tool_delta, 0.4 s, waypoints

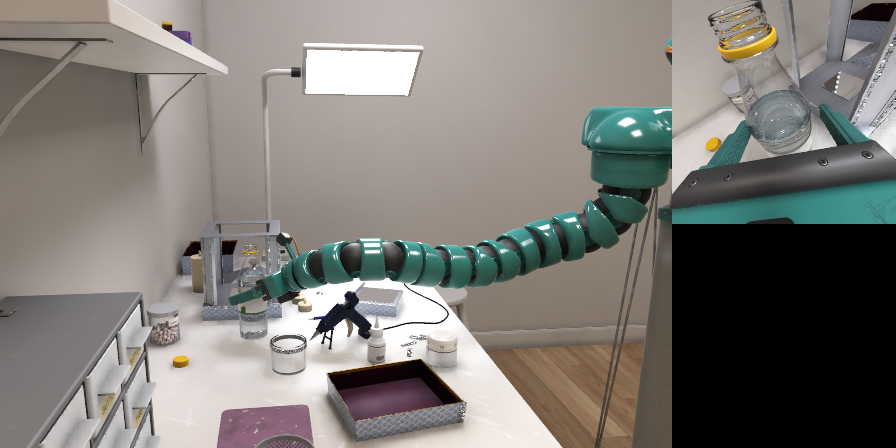R -198 427 1175, -81 42 40, 44 0 90, 95. Camera 528, 0 22 97, 100 0 0

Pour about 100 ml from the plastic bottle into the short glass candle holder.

R499500500500500500490
